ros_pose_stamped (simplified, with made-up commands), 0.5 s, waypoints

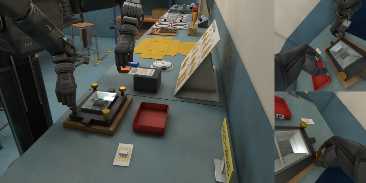R 424 -150 75, 0 0 -100, 69 -72 -1, 20, tips 13 17 104, 13 62 105, 5 37 62, -8 34 55, -18 33 50. L 521 15 178, 0 0 -100, -26 97 0, 20, tips 13 -17 104, 13 -61 105, 5 -37 62, -8 -34 55, -18 -33 50. Base. Camera 929 -600 473, -43 77 -47, 87 49 -1
right_pose: {position: {x: 0.4240, y: -0.1504, z: 0.0749}, orientation: {x: -0.929, y: -0.371, z: 0.001, w: 0.003}}
right_gripper: {position: 0.0197}
right_thumb: {thumb_x: 0.0129, thumb_y: 0.0171, thumb_z: 0.1043}
right_index: {index_x: 0.0129, index_y: 0.0623, index_z: 0.1052}
right_middle: {middle_x: 0.0053, middle_y: 0.0366, middle_z: 0.0625}
right_ring: {ring_x: -0.0081, ring_y: 0.0339, ring_z: 0.0553}
right_little: {little_x: -0.0178, little_y: 0.0328, little_z: 0.0502}
left_pose: {position: {x: 0.5212, y: 0.0152, z: 0.1779}, orientation: {x: 0.130, y: -0.992, z: -0.001, w: 0.001}}
left_gripper: {position: 0.0197}
left_thumb: {thumb_x: 0.0125, thumb_y: -0.0166, thumb_z: 0.1043}
left_index: {index_x: 0.0129, index_y: -0.0613, index_z: 0.1050}
left_middle: {middle_x: 0.0052, middle_y: -0.0366, middle_z: 0.0625}
left_ring: {ring_x: -0.0085, ring_y: -0.0338, ring_z: 0.0554}
left_little: {little_x: -0.0177, little_y: -0.0329, little_z: 0.0502}
base: {forward: 0.0000, left: 0.0000, turn_left: 0.000}

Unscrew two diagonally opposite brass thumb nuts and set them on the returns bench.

right_pose: {position: {x: 0.4238, y: -0.1508, z: 0.0746}, orientation: {x: -0.928, y: -0.372, z: 0.001, w: 0.003}}
right_gripper: {position: 0.0214}
right_thumb: {thumb_x: 0.0131, thumb_y: 0.0154, thumb_z: 0.1044}
right_index: {index_x: 0.0128, index_y: 0.0633, index_z: 0.1052}
right_middle: {middle_x: 0.0051, middle_y: 0.0366, middle_z: 0.0630}
right_ring: {ring_x: -0.0076, ring_y: 0.0339, ring_z: 0.0555}
right_little: {little_x: -0.0174, little_y: 0.0324, little_z: 0.0503}
left_pose: {position: {x: 0.5014, y: 0.0449, z: 0.0904}, orientation: {x: -0.247, y: -0.969, z: -0.001, w: 0.002}}
left_gripper: {position: 0.0213}
left_thumb: {thumb_x: 0.0122, thumb_y: -0.0157, thumb_z: 0.1042}
left_index: {index_x: 0.0125, index_y: -0.0628, index_z: 0.1050}
left_middle: {middle_x: 0.0051, middle_y: -0.0364, middle_z: 0.0628}
left_ring: {ring_x: -0.0085, ring_y: -0.0338, ring_z: 0.0547}
left_little: {little_x: -0.0171, little_y: -0.0325, little_z: 0.0504}
base: {forward: 0.0001, left: 0.0001, turn_left: 0.000}
